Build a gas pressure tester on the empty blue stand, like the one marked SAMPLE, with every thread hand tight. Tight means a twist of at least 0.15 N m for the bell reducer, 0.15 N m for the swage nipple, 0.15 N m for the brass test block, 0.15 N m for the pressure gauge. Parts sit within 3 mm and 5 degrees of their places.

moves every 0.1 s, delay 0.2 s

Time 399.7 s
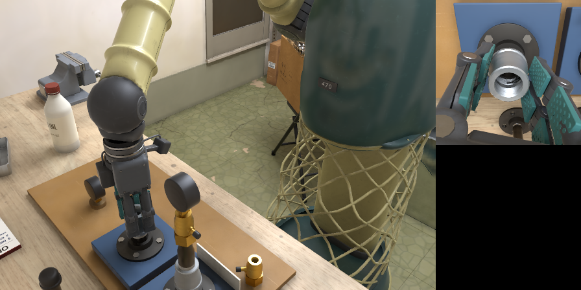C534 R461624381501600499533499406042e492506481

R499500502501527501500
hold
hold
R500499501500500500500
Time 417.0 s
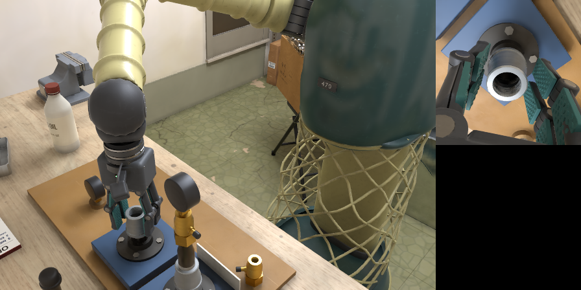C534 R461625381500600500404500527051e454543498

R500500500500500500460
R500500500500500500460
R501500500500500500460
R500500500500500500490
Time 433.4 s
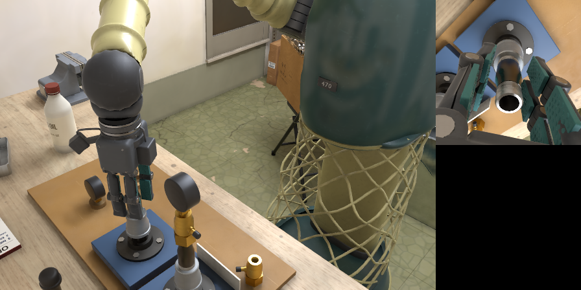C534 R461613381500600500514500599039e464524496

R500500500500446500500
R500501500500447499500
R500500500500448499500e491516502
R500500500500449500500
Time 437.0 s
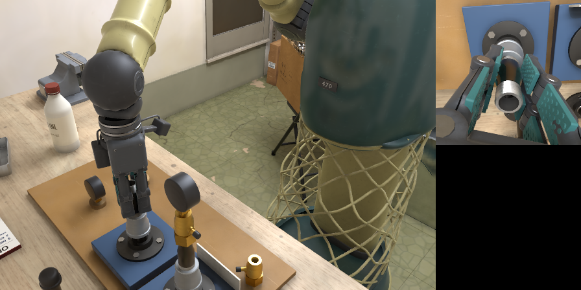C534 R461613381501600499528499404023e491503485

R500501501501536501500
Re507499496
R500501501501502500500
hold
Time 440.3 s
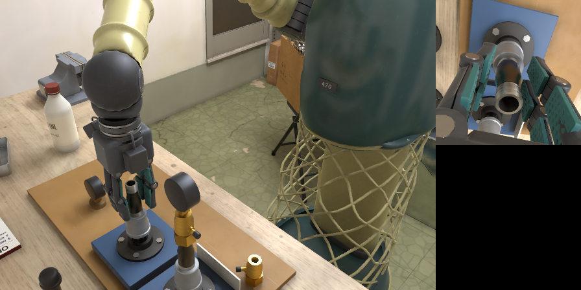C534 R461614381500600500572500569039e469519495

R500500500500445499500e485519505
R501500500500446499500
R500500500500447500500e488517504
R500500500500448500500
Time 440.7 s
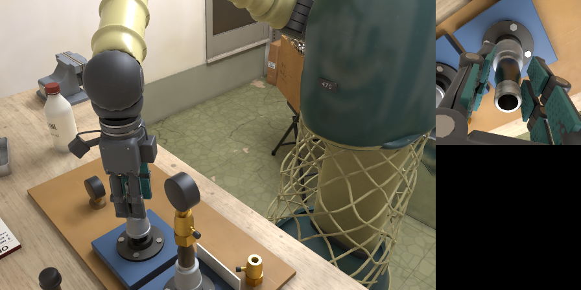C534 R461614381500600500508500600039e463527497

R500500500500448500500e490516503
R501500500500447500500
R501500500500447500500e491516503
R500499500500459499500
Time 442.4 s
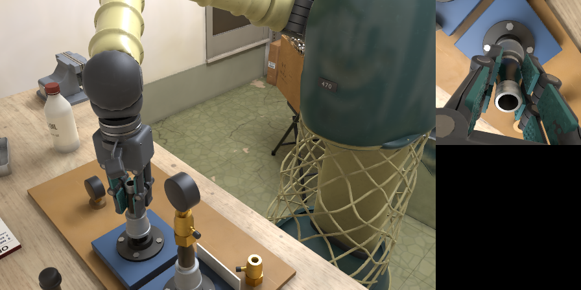C534 R461614381500600500405500530024e456538500

R500500500500553501500e508486497
R500500500501553500500
R500500500501553500500
R500500500501553501500e512484495
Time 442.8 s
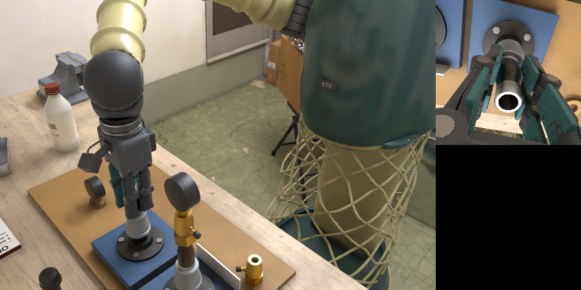C534 R461614381500600500446500584024e458533499

R500501500501554501500
R500501500501555501500
R500501500501555501500e516482494
R500501500501555501500
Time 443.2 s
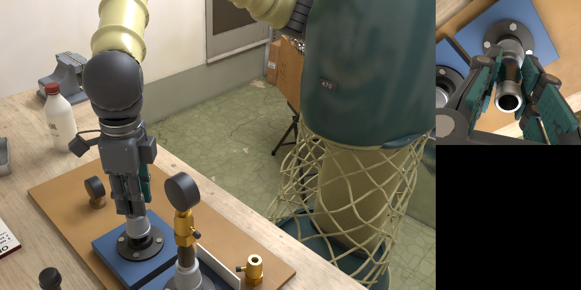C534 R461614381501600500523500597024e463526497

R500501500501555501500e517483492
R500501500501556501500
R500501500501556500500
R500501501501557501500e523482490
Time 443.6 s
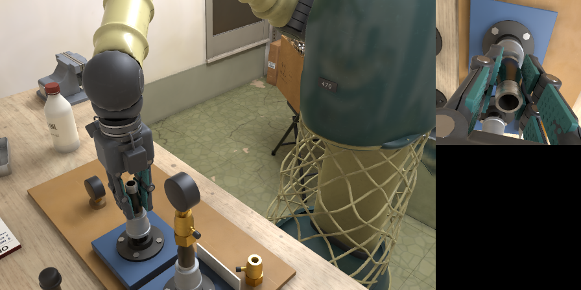C534 R461614381500600500587500549024e470518494

R500501501501558501500
R500501501501558501500
R501501500501558501500e528484486
R501501500501558501500
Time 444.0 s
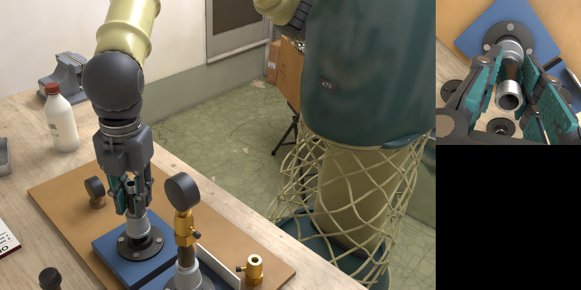C534 R461614381501600500594499466024e479510490

R500501501501558501500
R500501501501558501500e531488484
R500502500501558501500
R500501500501553501500
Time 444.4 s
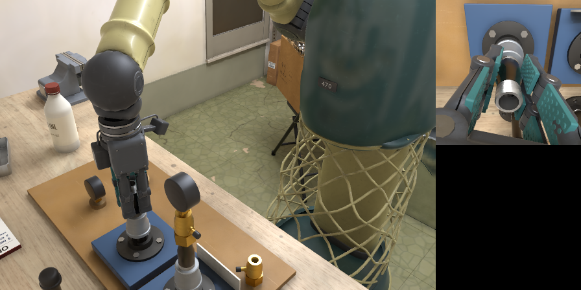C534 R461614381501600499534499406024e492503484

R500501500501532501500
hold
hold
R499500500500500500500
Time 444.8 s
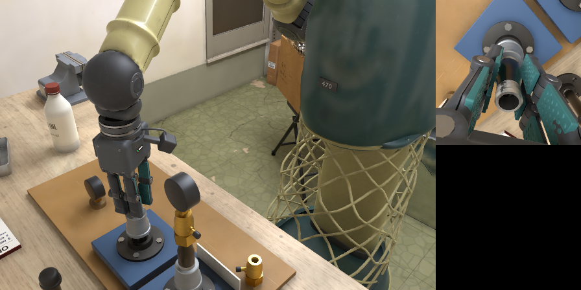C534 R461614381501600499467499406024e503500479

R500500500
hold
hold
hold
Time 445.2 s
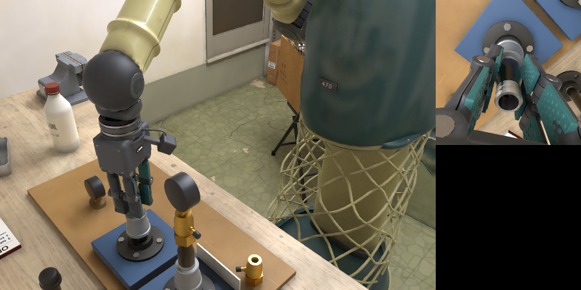C534 R461614381500600499463499407024e503500478

R500500500500500500500
hold
hold
hold
R500500500500500500515
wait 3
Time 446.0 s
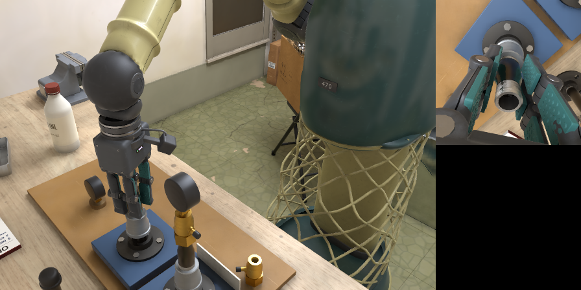C534 R461614381500600499463499407034e503500478

R501500500501492500500
R501500500501470500500
R500501500500451500500
R499501501500443500500e468510516
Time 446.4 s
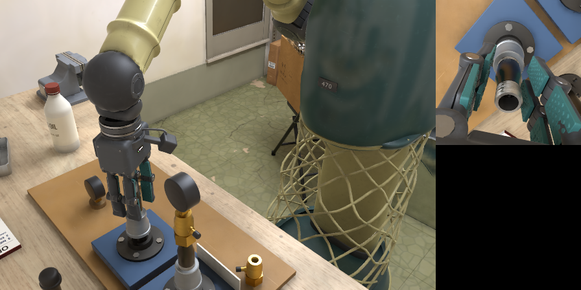C534 R462614381500600500473500404039e503500479

R500501501500442500500
R500500500500442499500
R501499499500442499500e470516514
R501499500500442500500
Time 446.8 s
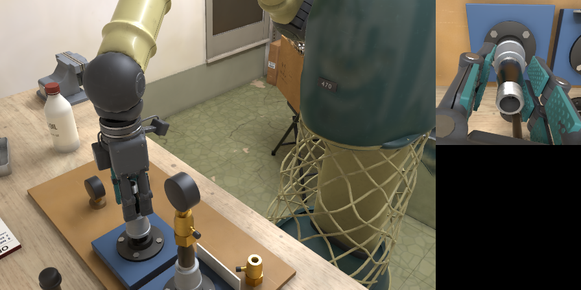C534 R461614381500600500554500416039e491504485

R500500500500442500500
R501500500500442499500e474519512
R501500500500443499500
R499500500500444499500e477519510
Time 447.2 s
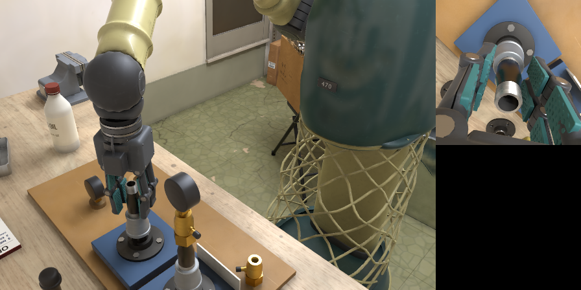C534 R461614381500600500599500488039e479510490

R500500500500445500500
R501500500500445500500e482519508
R501500500500444500500
R500500500500445499500
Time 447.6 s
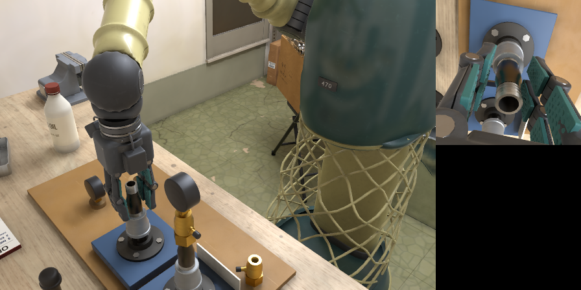C534 R461614381500600500575500566039e470518494

R500500500500445499500e485518505
R500501500500446500500
R500500500500447500500e487518505
R501500500500447500500
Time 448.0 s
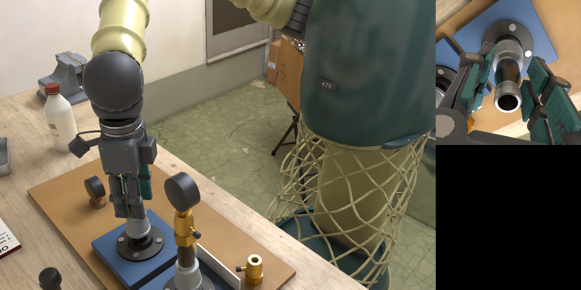C534 R461614381500600500502500600039e463526497

R500500500500447500500
R501500500500448500500e491515503
R501500500500448499500
R500500500500455499500
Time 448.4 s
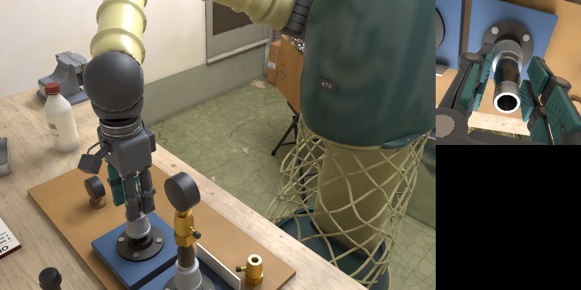C534 R461614381499600500430500572039e458533499

R500500500500476500500
R501500500500493500500
Re498504501
hold
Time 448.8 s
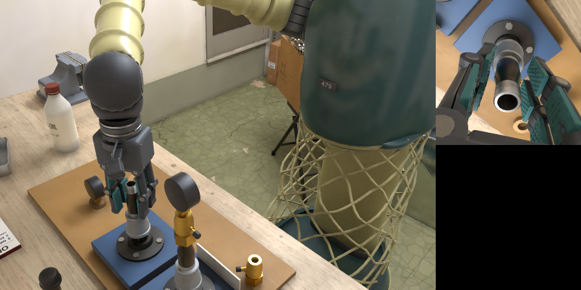C534 R461614381500600500404500528039e456538500

hold
R501499500500500500461
hold
hold
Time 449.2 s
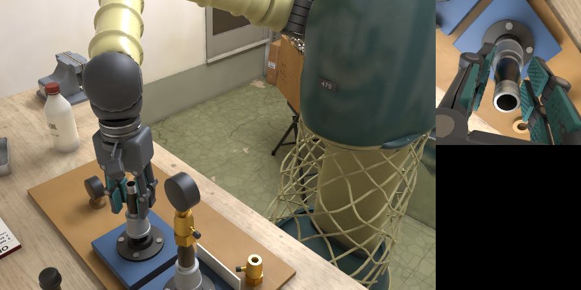C534 R461614381500600500404500528039e455539500

hold
R500500500500508500500
R500500500500529501500
R500500500500546501500e507487498
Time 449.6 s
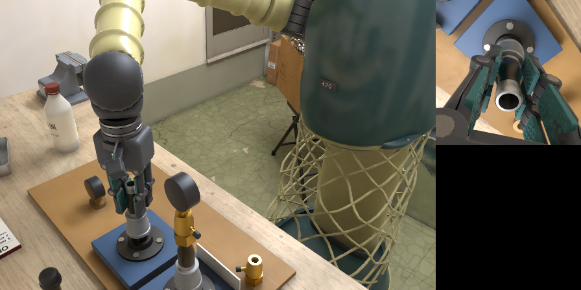C534 R461614381500600500404500529024e455539500

R500500500500552501500
R499500500500553501500e509485497
R499500500500553501500
R499500500501553501500
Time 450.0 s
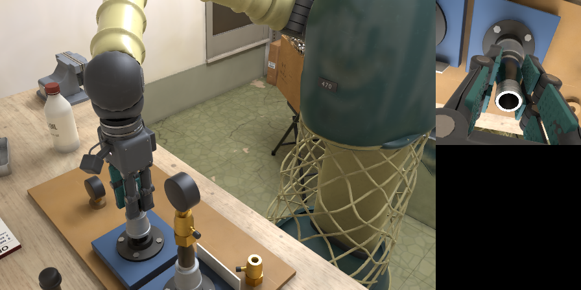C534 R462614381500600500443500582024e458534499

R499500500501553501500e512484495
R499501500500553501500
R499501501501554501500
R499501501501555501500e516483493
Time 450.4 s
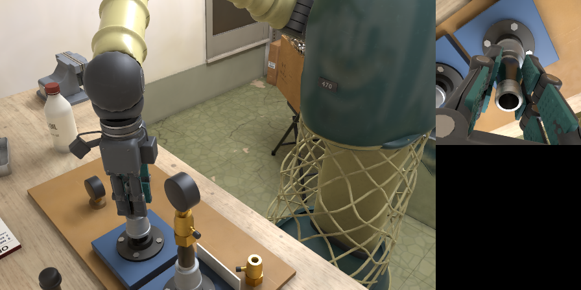C534 R462614381500600500519500598024e462527497

R499501501501556501500
R499501501501556500500
R499501501501556500500e519482491
R500501501501556501500
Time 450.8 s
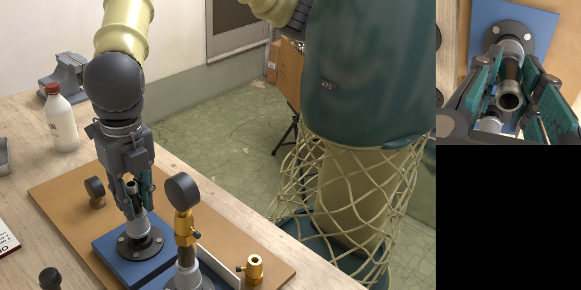C534 R461614381500600499585500552024e469519495

R500501502501556501500e521483490
R500501502501556501500
R500501502501556500500
R500501502501555500500e527485486
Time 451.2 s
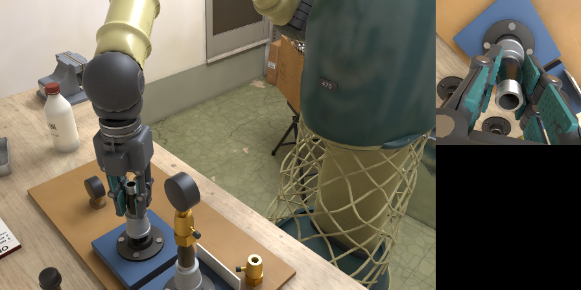C534 R461614381500600499596499471024e477512491

R501501501502555501500
R501501501502555501500e528488484
R501501501501551501500
R501501501501546501500
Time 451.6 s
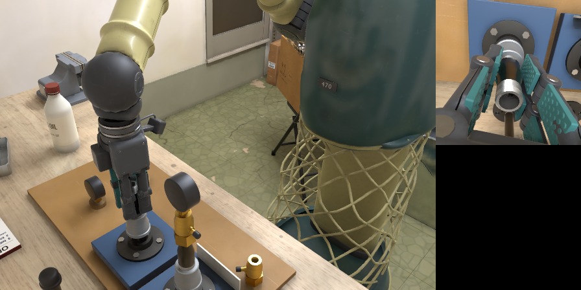C534 R461614381500600499543499410024e489505486

R500501501501538501500
R500501500501530500500
R500501501500523500500
R500501501500517500500
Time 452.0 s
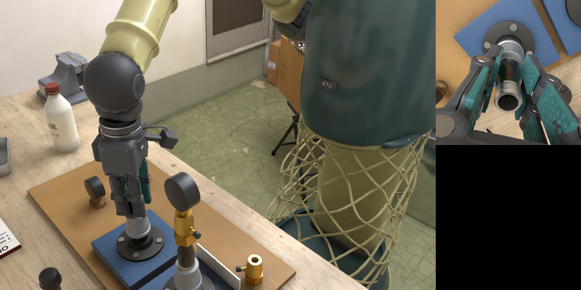C534 R461614381500600500487500401024e499501480

R500501500501510501500
hold
R500501500500501500500
hold
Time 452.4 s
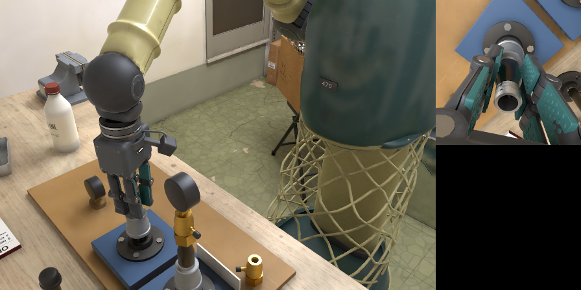C534 R462614381500600500463500407024e503500478

R500501501500500500540
R500501501500500500540
R500501500500500500540
R500499500500500500525
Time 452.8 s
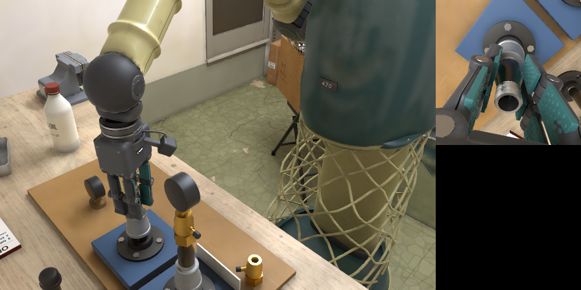C534 R461614381500600500462500407034e504500478

hold
hold
R500498500
R500487499500498500500e498497506
